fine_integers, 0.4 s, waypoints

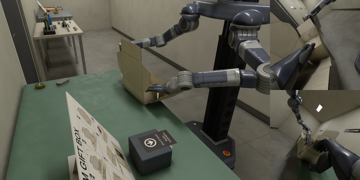R 446 -244 864, 5 73 -69, 5 68 73, 57, tips 15 12 124, 21 84 125, 4 84 125, -12 85 121, -27 89 109. L 447 119 793, -1 -21 -98, -25 95 -20, 29, tips 56 -104 74, 27 -143 96, 5 -154 102, -18 -145 97, -40 -121 86. Base. Camera 900 876 1328, -33 -82 -48, -93 38 -2
44639,-24370,86380,995,28569,12327,5662,1511,1242,12449,2088,8397,12522,413,8411,12537,-1232,8539,12147,-2748,8922,10921,44709,11917,79321,3910,-30616,3258,2943,5564,-10399,7412,2701,-14326,9639,459,-15358,10209,-1790,-14512,9709,-3974,-12137,8611,0,0,0

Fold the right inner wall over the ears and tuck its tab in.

45030,-20153,88115,-739,29104,12386,5976,1511,886,12447,2084,8384,12566,412,8460,12539,-1234,8468,12146,-2736,8656,10927,44587,11962,78716,3857,-30622,3072,3072,5715,-10200,7642,2706,-14327,9636,459,-15320,10240,-1769,-14487,9720,-3983,-12302,8538,-9,-9,1
